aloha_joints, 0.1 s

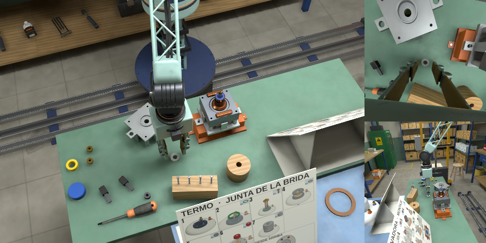R joints 16 58 85 0 36 -15, 888 -242 56, 0 0 -100, 0 100 0, 51. Torso joints 235. Base. Camera 1534 -377 1286, -52 14 -85, 30 95 -3
[0.274, 1.016, 1.491, -0.002, 0.632, -0.269, 0.29, 0.235, 0.000, 0.000, 0.000]

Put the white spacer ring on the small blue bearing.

[0.274, 1.022, 1.491, -0.004, 0.625, -0.266, 0.29, 0.235, 0.000, 0.000, 0.000]
